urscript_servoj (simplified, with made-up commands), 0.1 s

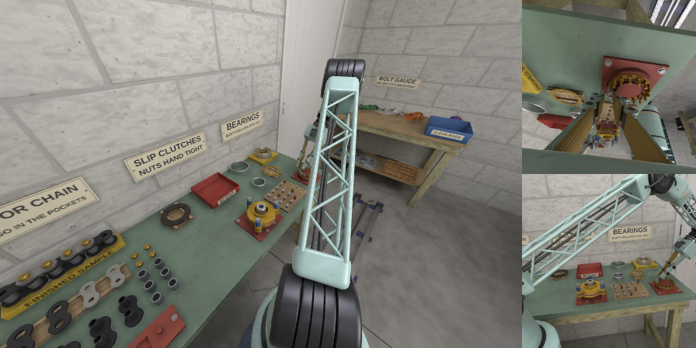R joints 67 58 68 14 92 18, 413 -686 68, 0 64 -77, -100 -1 0, 21. Torso joints 27. Base. Camera 36 144 670, 51 -60 -61, -76 -65 0
servoj([1.1685, 1.0060, 1.1863, 0.2513, 1.6081, 0.3201])
rq_move(225)
set_torso([0.027])
set_base([0.000, 0.000, 0.0000])

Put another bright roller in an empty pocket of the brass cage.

servoj([1.1687, 0.9909, 1.1909, 0.2567, 1.6166, 0.3295])
rq_move(219)
